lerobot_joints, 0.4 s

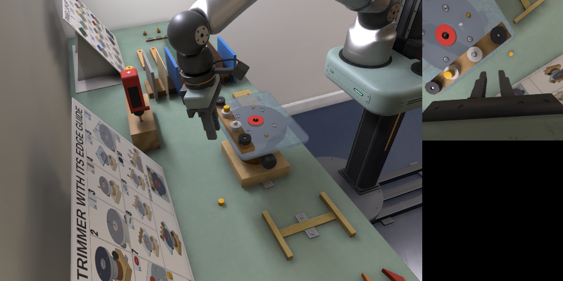R joints -10 57 24 49 -12 82 -121, 662 255 169, -13 10 -99, 53 85 1, 23. Torso joints 525. Base. Camera 837 805 641, -22 -72 -66, -94 33 -5
{"j1.pos": -10.0, "j2.pos": 57.0, "j3.pos": 24.1, "j4.pos": 48.9, "j5.pos": -11.8, "j6.pos": 81.6, "j7.pos": -121.2, "grip.pos": 21, "t1.pos": 525.4, "forward.pos": 0.0, "left.pos": 0.0, "turn_left.pos": 0.0}

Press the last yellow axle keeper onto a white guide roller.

{"j1.pos": -15.2, "j2.pos": 65.8, "j3.pos": 24.4, "j4.pos": 39.8, "j5.pos": -17.5, "j6.pos": 81.2, "j7.pos": -134.3, "grip.pos": 21, "t1.pos": 525.4, "forward.pos": 0.1, "left.pos": 0.1, "turn_left.pos": 0.0}
